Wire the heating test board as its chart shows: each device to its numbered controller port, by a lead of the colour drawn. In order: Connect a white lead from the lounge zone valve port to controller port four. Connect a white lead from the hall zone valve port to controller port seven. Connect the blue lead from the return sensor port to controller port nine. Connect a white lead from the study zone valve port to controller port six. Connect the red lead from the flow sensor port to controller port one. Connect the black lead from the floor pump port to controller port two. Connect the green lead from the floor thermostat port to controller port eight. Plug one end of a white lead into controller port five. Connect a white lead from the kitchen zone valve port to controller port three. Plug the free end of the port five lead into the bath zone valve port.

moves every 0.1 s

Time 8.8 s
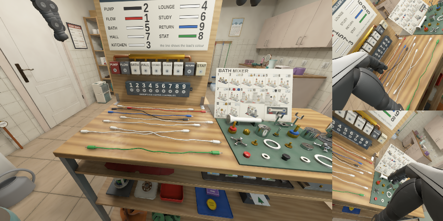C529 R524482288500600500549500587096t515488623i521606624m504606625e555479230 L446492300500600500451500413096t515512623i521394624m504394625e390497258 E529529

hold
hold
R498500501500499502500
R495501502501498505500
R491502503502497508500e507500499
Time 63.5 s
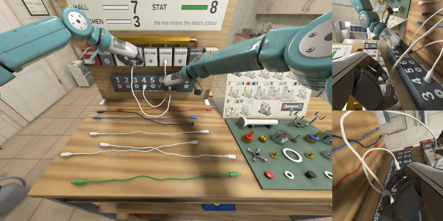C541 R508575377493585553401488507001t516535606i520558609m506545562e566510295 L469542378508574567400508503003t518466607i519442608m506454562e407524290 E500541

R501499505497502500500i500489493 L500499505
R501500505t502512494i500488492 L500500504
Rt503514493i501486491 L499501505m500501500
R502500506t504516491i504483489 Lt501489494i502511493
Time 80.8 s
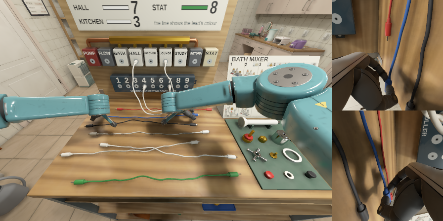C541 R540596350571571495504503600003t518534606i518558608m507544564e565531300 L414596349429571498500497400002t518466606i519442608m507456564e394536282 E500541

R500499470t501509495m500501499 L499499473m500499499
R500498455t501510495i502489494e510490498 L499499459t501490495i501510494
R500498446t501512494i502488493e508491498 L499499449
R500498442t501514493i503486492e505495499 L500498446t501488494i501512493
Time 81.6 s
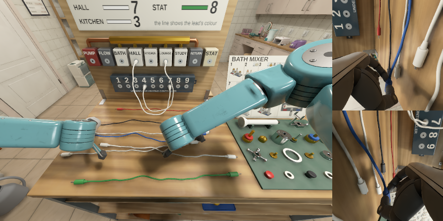C541 R540589318570571504493501600003t518534607i519558608m507545563e571520298 L422592319430571506490498401003t518466606i519442608m507455563e385534274 E500541

R501466502500483500500e514460484 L552483502501517499500t503478487i504520486
R501464505501482500500t502518489i504482488e518460481 L555482505501518499500t502482489i503517488m500500499
R501464504501483500500i504483488e525468481 L554482504501518499500t502486492i503514491m500500498
R501464504500483501500t502520488i504481487e530477480 L554482505501517499500t501490495i502510494
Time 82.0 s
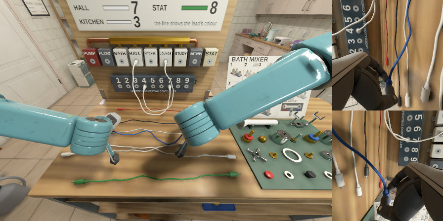C541 R540576320568571520471500596003t518534607i518558608m507545562e579506291 L442586321433571523468500405003t518466607i519442608m507455562e396529284 E500541

R501464505500482501500t502522486i505480485e533480478 L554482505501517499500
R501464505501482501500e535486478 L554482504502518499500m500500501
R500466506501482501500e537494480 L554483504502518498500
R501471509500482501500 L554487505501519498500
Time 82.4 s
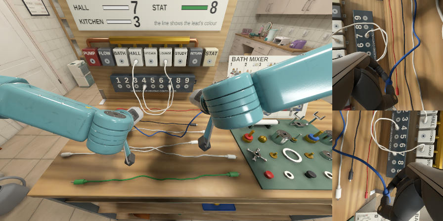C541 R540560323558572539445499583003t518534607i518558608m507545562e593500282 L468578323444571542442503418003t518466607i518442608m507455562e409524291 E500541

R502475513500482501500 L554491506501519498500t501488494i502511493
R501479516501482502500 L555494506501519498500e528496510
R501482517501481502500 L555496506501518498500t501486492i503513491e528498510
R502483517500481502500 L555496506501518498500t501484491i503515490e527500509
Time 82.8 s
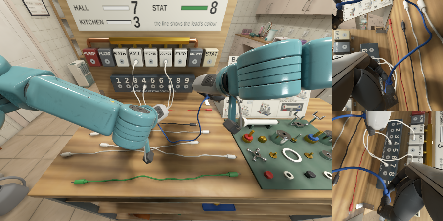C541 R540551330544572553425497566003t518534607i518558608m507545562e606502275 L491575326458572556423505436003t518466607i518442608m507455562e421522296 E500541

R502483518500481501500 L555497506500519498500t502482489i504517488e526501507
R501482518501481501500 L555495506500519497500t502480488i504518487e525500505
R501483517501481502500 L555496506500519497500t503478486i504520485
R502484517500482502500 L553497508500519498500
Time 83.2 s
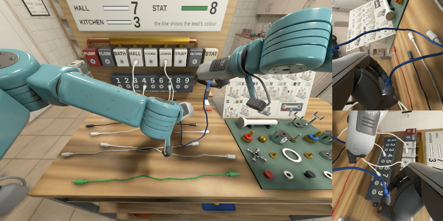C541 R540544338526573563410495543003t518534607i518558608m507545562e615506270 L515574329476573564409507459003t518466607i518442608m507455562e432523298 E500541

R501487522500482502500 L545498517501519498500
R498491528500482501500 L533499529501518497500t502478486
R496497533500483501500 L519502542500516497500e498506501
R496501538500484501500 L509504553499516498500
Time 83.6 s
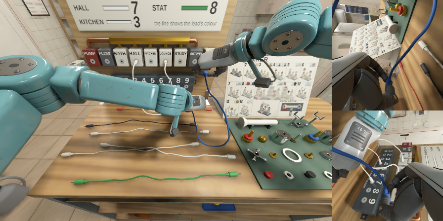C541 R539541348511574567403494523003t518534607i518558608m507545562e616510271 L528574339492573568403509479003t518466607i518442608m507455562e436526299 E500541

R496503539501485501500 L504504556500515498500
R496503537501487501500 L503503554500514498500
R497503534500489501500 L502502550500512498500e513501501
R498502534500491501500 L501500547500508498500e517509502
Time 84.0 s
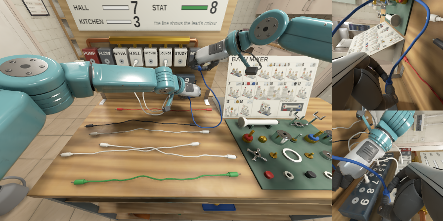C541 R537542365495574567400492502003t518534607i518558608m507545562e610517280 L531575363509574567401511501003t518466607i518442608m507455562e439526300 E500541

R498501532 L499500540500504499500
R499500525501498500500 L499500529501502499500
R500500516 L500500517
L500500508
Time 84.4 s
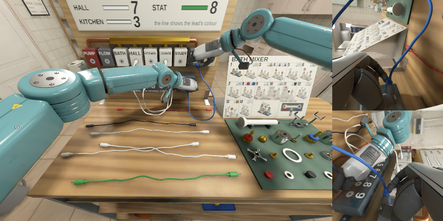C541 R536542374493574567400491499003t518534607i518558608m507545562e603521287 L531575374511573567401512503003t518466607i518442608m507455562e445533300 E500541

Rt501519488i504481487
R500499500t501516491i503485490m500501499 Lt501482490i504517489
Rt500511494i502488493 Lt500487493i503513492m500500499
Rt501510495i502489494 Lt499490494i502510494
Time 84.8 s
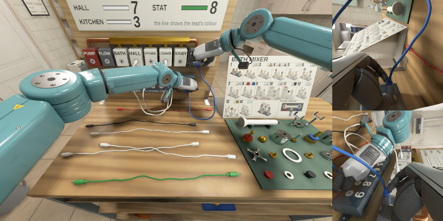C541 R536542374493574567400491499003t518534607i518558609m507546562e602521287 L531575374511573567401512503003t518466607i518442608m507455562e446533301 E500541

Lt500490494
Rm500499501
hold
hold
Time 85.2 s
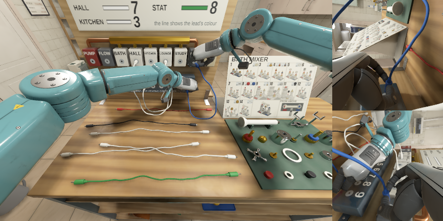C541 R536542374493574567400491499002t518534606i521557609m507545562e602521287 L531575374511573567401512503003t518466607i518442608m507455562e446533301 E500541

hold
hold
R500500502 L500500501
R500500503501500500500 L500500503501500500500
